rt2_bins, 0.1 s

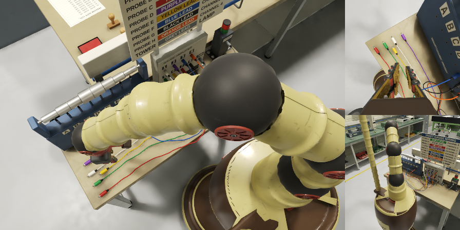R 438 394 139, 9 -1 -100, 89 -45 9, 19. Camera 146 345 986, 32 -25 -92, -58 -81 2

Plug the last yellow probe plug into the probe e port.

0 126 136 121 128 127 142 218
